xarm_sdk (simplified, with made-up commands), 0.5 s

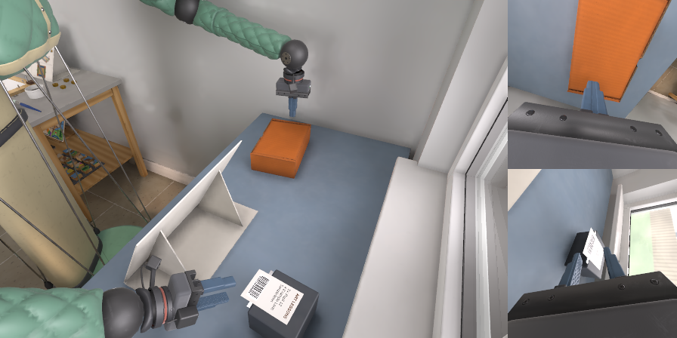R 626 -506 112, 83 38 -40, 36 17 92, 40. L 852 133 157, 2 -1 -100, -93 38 -2, 0. Base. Camera 695 -822 700, 1 77 -64, 100 -4 -4
right.set_servo_cartesian([626.5, -505.8, 112.3, 113.6, 0.1, 114.7])
right.set_gripper_position(312)
left.set_servo_cartesian([852.1, 133.1, 157.4, -178.6, 0.0, -112.2])
left.set_gripper_position(0)
base.move(0.0, 0.0, 0.0)

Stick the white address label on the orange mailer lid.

right.set_servo_cartesian([670.5, -483.5, 81.6, 110.1, 0.2, 114.9])
left.set_servo_cartesian([852.4, 132.6, 157.0, -178.6, 0.0, -112.2])
